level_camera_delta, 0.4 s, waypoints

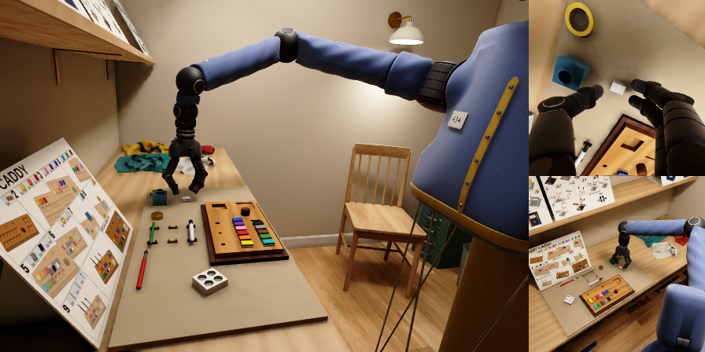R -247 374 1001, -1 100 0, 77 0 64, 43, tips 0 -34 177, 15 32 178, -15 32 178. Base. Camera 1237, 2 30 96, 100 -8 0

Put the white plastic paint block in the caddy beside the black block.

R499525501500501500501t500499500i500499500m500500500 B500500500
